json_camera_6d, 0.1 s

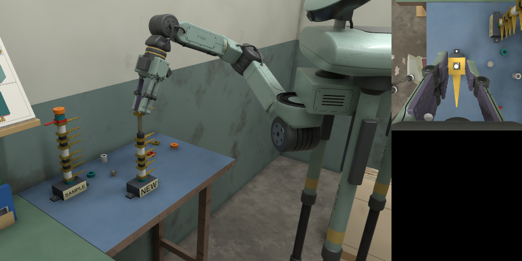R -164 -72 990, -28 96 2, -80 -25 54, 25. Base. Camera 608, 3 -92 -39
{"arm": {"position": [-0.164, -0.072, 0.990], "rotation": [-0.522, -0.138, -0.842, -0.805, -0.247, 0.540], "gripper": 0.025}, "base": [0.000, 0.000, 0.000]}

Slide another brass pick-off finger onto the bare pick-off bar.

{"arm": {"position": [-0.164, -0.062, 0.994], "rotation": [-0.522, -0.138, -0.842, -0.805, -0.248, 0.540], "gripper": 0.015}, "base": [0.000, 0.000, 0.000]}
